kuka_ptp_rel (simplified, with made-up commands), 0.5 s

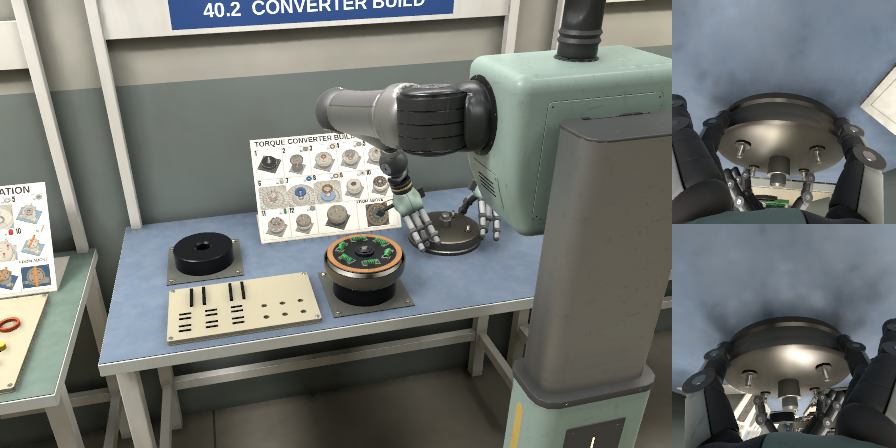R joints 81 25 -117 69 -44 17 -42, 595 -115 18, -3 34 -94, -100 -3 2, 121, tips 0 -70 145, 23 102 129, 0 69 146, -23 102 129. L joints 80 18 -114 69 -46 13 -34, 591 52 18, -2 -32 -95, 100 2 -3, 120, tips 0 69 145, 23 -102 129, 0 -69 146, -23 -103 129. Torso joints 842. Base. Camera -803 591 827, 86 -19 -47, -22 -97 -2

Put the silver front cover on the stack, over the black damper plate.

R: PTP_REL {A1 -0.39, A2 -1.85, A3 0.65, A4 -0.51, A5 -0.30, A6 -0.72, A7 1.18}
R: GRIP(119.3)
R: SET_thumb({thumb_x 0.0, thumb_y 3.7, thumb_z 0.5})
R: SET_middle({middle_x 0.0, middle_y -4.5, middle_z 1.3})
L: PTP_REL {A1 -0.29, A2 -2.17, A3 0.42, A4 -1.39, A5 -0.36, A6 -0.16, A7 0.84}
L: GRIP(119.7)
L: SET_thumb({thumb_x 0.0, thumb_y -3.7, thumb_z 0.3})
L: SET_middle({middle_x 0.0, middle_y 3.6, middle_z 1.8})
